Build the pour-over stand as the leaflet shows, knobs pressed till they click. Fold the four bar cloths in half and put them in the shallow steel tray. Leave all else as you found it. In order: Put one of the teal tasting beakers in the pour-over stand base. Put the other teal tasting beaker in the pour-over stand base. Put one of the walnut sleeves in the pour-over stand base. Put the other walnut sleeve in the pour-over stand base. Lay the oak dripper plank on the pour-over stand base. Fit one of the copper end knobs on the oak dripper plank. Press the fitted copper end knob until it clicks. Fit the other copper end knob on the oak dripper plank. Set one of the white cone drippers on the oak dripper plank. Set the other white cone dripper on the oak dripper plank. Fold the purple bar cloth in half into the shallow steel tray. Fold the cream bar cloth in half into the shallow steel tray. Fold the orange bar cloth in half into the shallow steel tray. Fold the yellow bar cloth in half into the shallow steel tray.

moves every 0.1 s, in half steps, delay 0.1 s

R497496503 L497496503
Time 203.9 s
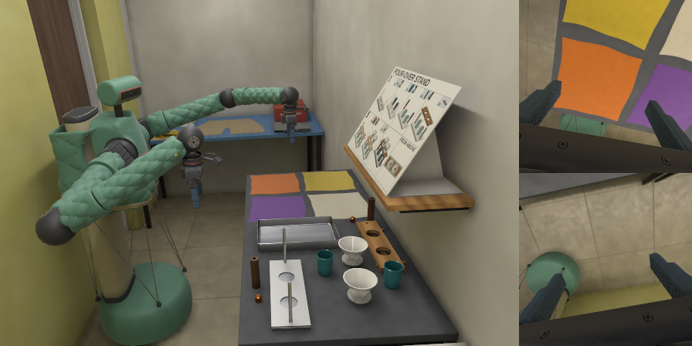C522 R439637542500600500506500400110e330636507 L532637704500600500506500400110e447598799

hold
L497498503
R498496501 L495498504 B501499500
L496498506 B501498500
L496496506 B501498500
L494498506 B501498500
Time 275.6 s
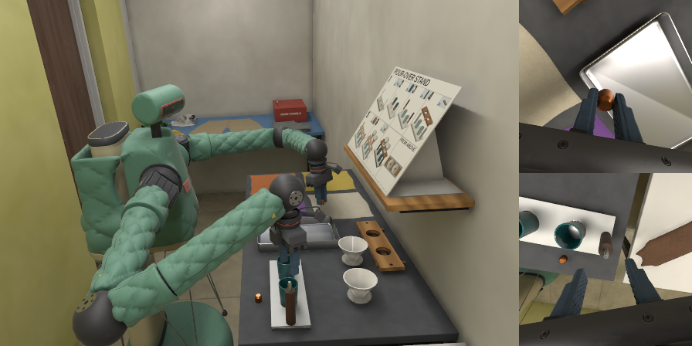C522 R511648454500600500540500409050e403642411 L551669585510599489427500432021e519635713

L416474456489510493500
L419480451487510494500
L419482451489510491500
L419482451489510491500
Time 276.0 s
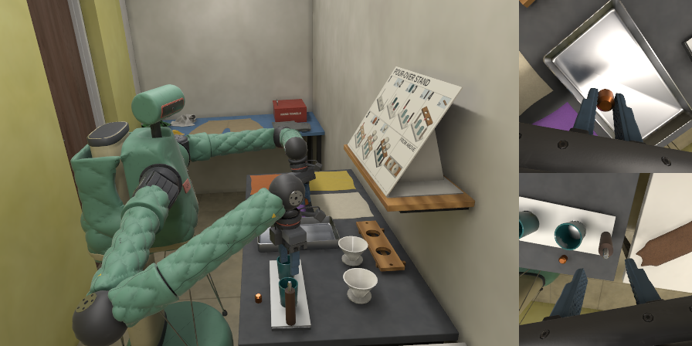C522 R511648454500600500540500409050e403642410 L534664576514597481422499437021e520635710

L416480450489510491500
L416482450487510492500
L419482453487510492500
L424484456489510493500
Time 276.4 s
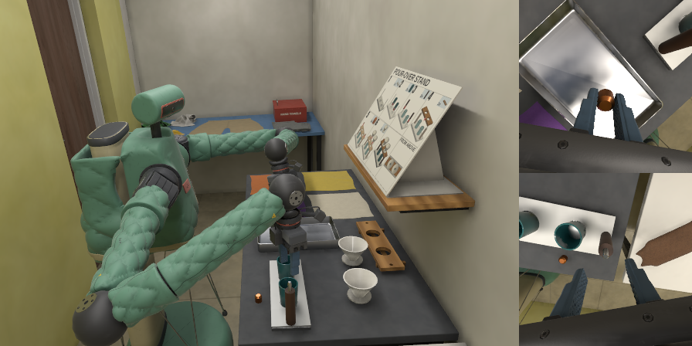C522 R511648454500600500540500409050e403642411 L517661566519594472418500442021e522634703

L435484463492508494500
L453488473492504496500
L472492486495502497500
L485496494
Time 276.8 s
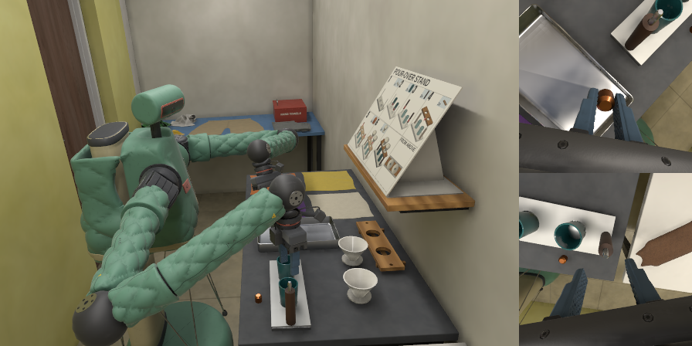C522 R511648454500600500540500409050e403642411 L504658557522591465415500447021e524634695

L494496500
hold
hold
R503498509500496500500
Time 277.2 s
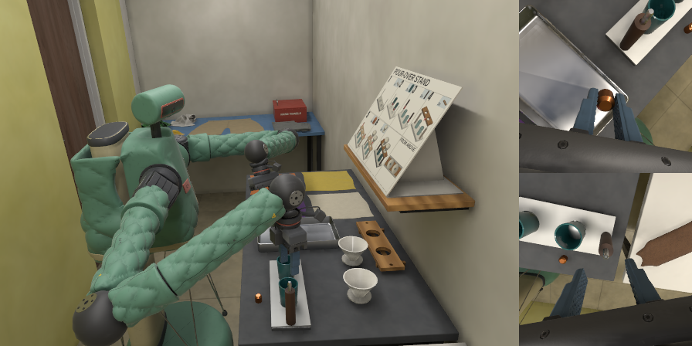C522 R511648454500600500540500409050e403642410 L502658557522591464415500447021e525634694

R510500518500492500505
R524502534500486500500
R535504549499480498508
R544504563499474498500
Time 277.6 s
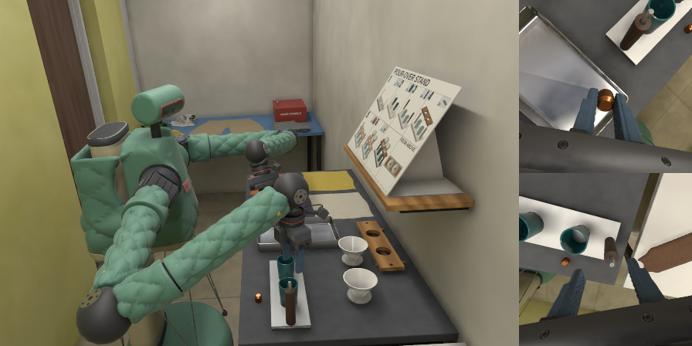C522 R515649459500600500547500412062e406639410 L503658557522591464415500447021e525634694

R548506570500470500506
R551506572500470500500
R552508574500468500506
R550510576502468499500
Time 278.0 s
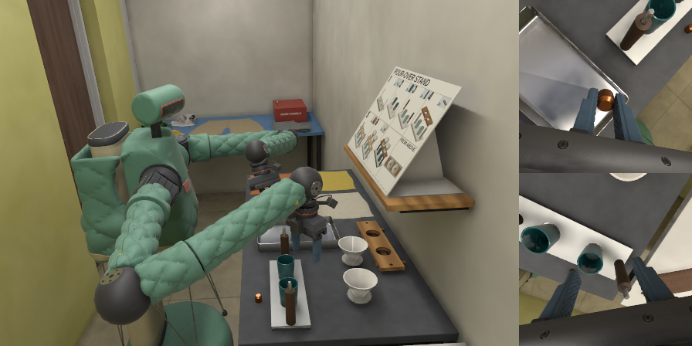C522 R525651473500600500564500424074e418627411 L503658557522591464415500447021e525634694

R548510577502468499504
R543512580501468497500
R536516583499470498505
R528520585499470498500
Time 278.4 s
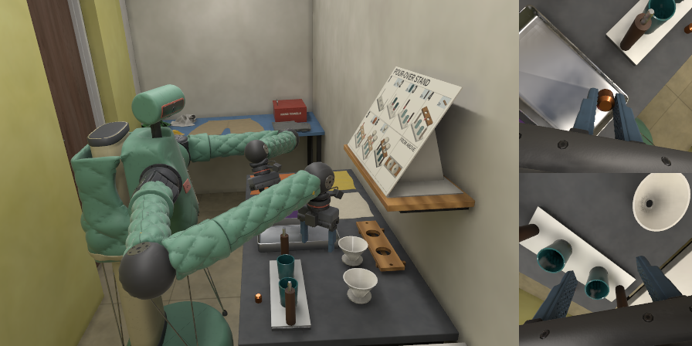C522 R535654489500600500580500440083e432614415 L503658557522591464415500447021e525633694

R524522585500472500504
R522524585502472499500e569442536
R521524584502472499504e570442540
R519522584501472497500e571452542
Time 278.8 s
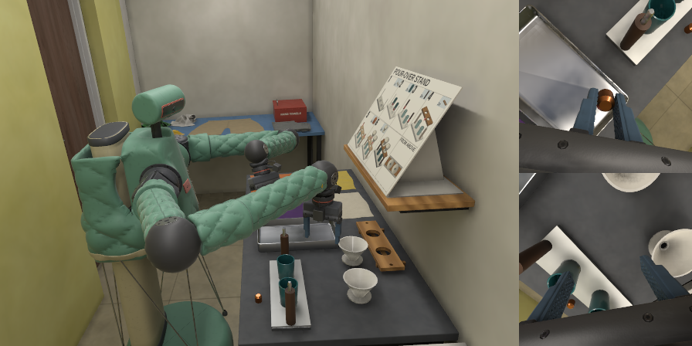C522 R541660506500600500591500458091e445603421 L503658557522591464415500447021e525633694

R519524584500472500504
R520526586500472500500e578444557
R523524587500472500505e579444560
R522522585501472497500
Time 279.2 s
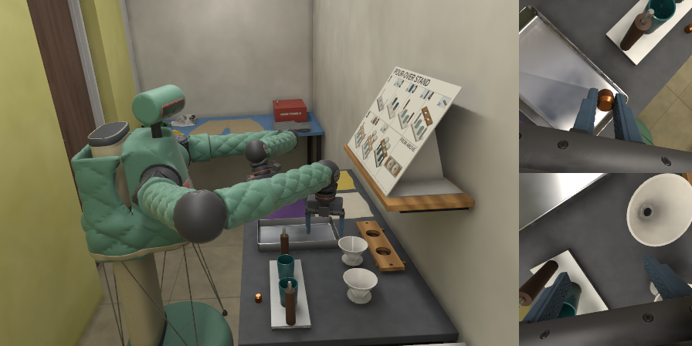C522 R546666523499600500597500477100e459592431 L503658557522591464415500447021e525633694

R519524584502472499503e578466563
R517524577500474500500e570470559
R516518566500478500500e562468560
R511512547502484499500e544480542
